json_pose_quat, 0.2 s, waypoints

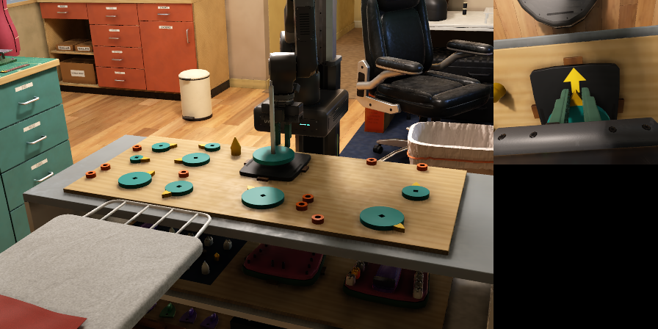R 430 77 62, 3 0 -100, 0 100 0, 18. Base. Camera 1922 642 662, -84 -38 -38, -40 92 -5
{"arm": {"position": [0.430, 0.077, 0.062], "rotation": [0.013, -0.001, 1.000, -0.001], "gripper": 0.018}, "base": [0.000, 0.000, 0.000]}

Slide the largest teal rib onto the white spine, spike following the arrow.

{"arm": {"position": [0.430, 0.076, 0.048], "rotation": [0.014, -0.001, 1.000, 0.000], "gripper": 0.000}}
